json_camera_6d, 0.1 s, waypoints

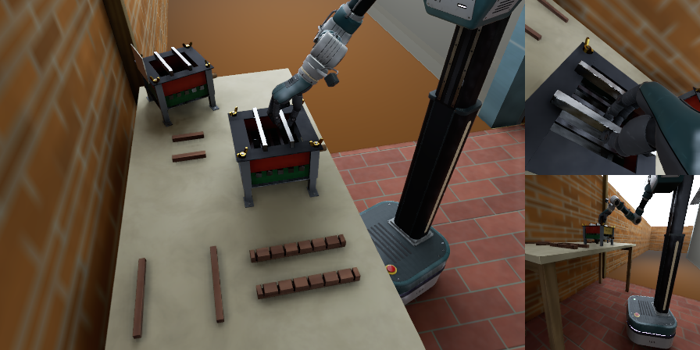R 66 -147 1044, 0 75 67, -99 10 -12, 10, tips 15 38 125, 23 62 126, 6 63 125, -10 42 56, -22 42 51. Base. Camera 1594, -4 -73 -68
{"arm": {"position": [0.066, -0.147, 1.044], "rotation": [0.154, 0.659, -0.736, -0.988, 0.100, -0.118], "gripper": 0.010, "thumb": [0.015, 0.038, 0.125], "index": [0.023, 0.062, 0.126], "middle": [0.006, 0.063, 0.125], "ring": [-0.010, 0.042, 0.056], "little": [-0.022, 0.042, 0.051]}, "base": [0.000, 0.000, 0.000]}

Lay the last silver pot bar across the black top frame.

{"arm": {"position": [0.066, -0.146, 1.044], "rotation": [0.158, 0.658, -0.736, -0.987, 0.104, -0.119], "gripper": 0.013, "thumb": [0.015, 0.037, 0.124], "index": [0.023, 0.065, 0.125], "middle": [0.006, 0.066, 0.125], "ring": [-0.011, 0.043, 0.056], "little": [-0.022, 0.042, 0.051]}, "base": [0.000, 0.000, 0.000]}
